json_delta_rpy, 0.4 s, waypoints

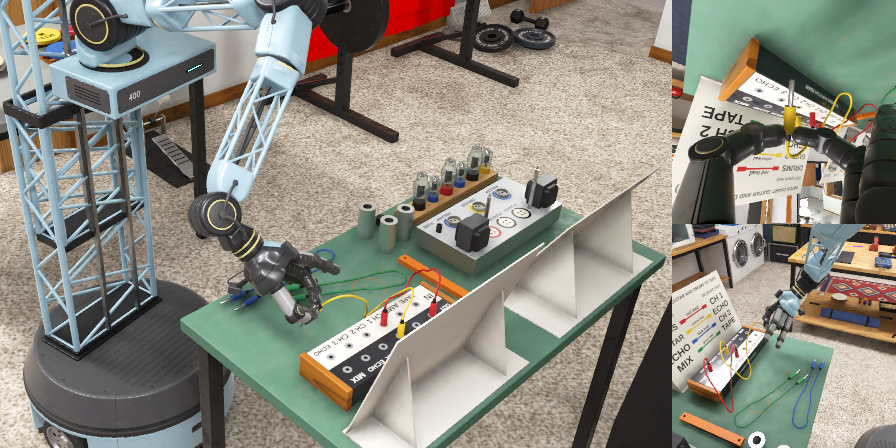R 800 -223 133, 64 31 -70, -44 90 -1, 6, tips 0 -10 158, 30 114 166, 0 20 159, -30 109 169. Base. Camera 1485 -1294 1184, -43 71 -55, 83 55 5

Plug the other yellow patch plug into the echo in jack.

{"arm": {"position": {"x": 57.5, "y": -17.0, "z": 5.8}, "rotation": {"roll": 7.8, "pitch": -15.3, "yaw": -4.2}, "grip": 0.00, "thumb": {"thumb_x": 0.0, "thumb_y": 11.0, "thumb_z": -7.0}, "index": {"index_x": 0.0, "index_y": -0.3, "index_z": 0.5}, "middle": {"middle_x": 0.0, "middle_y": -17.0, "middle_z": -9.0}, "ring": {"ring_x": 0.0, "ring_y": -2.8, "ring_z": 1.6}}}
